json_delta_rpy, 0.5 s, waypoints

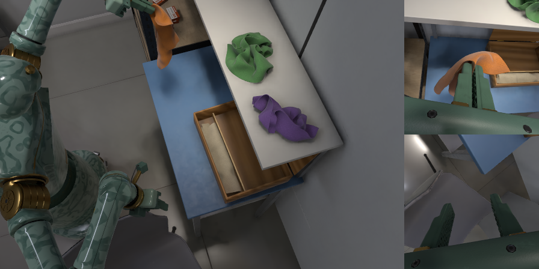R 485 -323 139, 35 -12 -93, 89 -27 37, 50. L 597 167 427, 76 -10 -64, -14 -99 -1, 3. Base. Camera 574 -545 1144, 9 38 -92, 97 -24 0

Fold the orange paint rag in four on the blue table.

{"right": {"position": {"x": -0.1, "y": 0.2, "z": 0.2}, "rotation": {"roll": 0.1, "pitch": 0.0, "yaw": 0.0}}, "left": {"position": {"x": 9.8, "y": -76.3, "z": -0.8}, "rotation": {"roll": -0.1, "pitch": -0.3, "yaw": -5.4}, "grip": 0.00}, "base": {"forward": 0.4, "left": 19.7, "turn_left": 5.2}}
